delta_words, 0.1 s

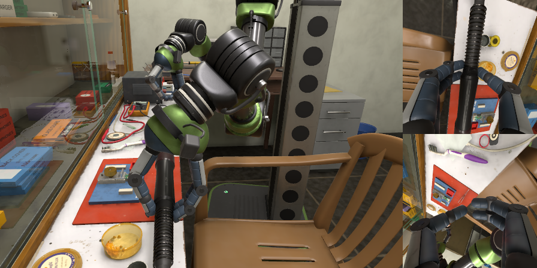R -97 209 759, -7 90 -43, 71 35 61, 7, tips 0 -13 129, 12 11 131, -12 11 131. L -50 258 343, -17 96 -21, -97 -20 -16, 20, tips 0 20 145, 12 -17 145, -12 -19 145. Base. Camera 348, 1 38 93, 100 -2 0

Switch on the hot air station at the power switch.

R left 11 away 13 cw 2t500500500i500500500m500500500 L left 26 up 1 away 12 cw 2 close 15t500471486i500525488m500525490 B500500513
